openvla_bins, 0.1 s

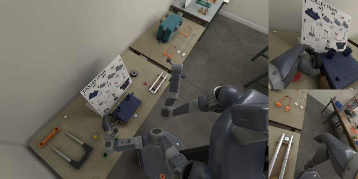R 341 -98 1077, -14 48 86, 83 -42 37, 96, tips 15 -12 123, 21 106 124, 4 106 125, -13 107 122, -28 104 102. L -160 215 978, 36 -29 89, 81 58 -14, 65, tips 15 -8 125, 23 -88 126, 6 -87 126, -10 -42 56, -22 -42 51. Base. Camera 1016, 10 -49 -87

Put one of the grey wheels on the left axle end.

128 128 128 128 128 128 255 128 128 128 128 128 128 128 128 128 128 128 128 128 128 128 128 128 128 128 128 128 181 128 129 128 128 127 128 128 127 128 128 128 128 128 128 128 128 128 128
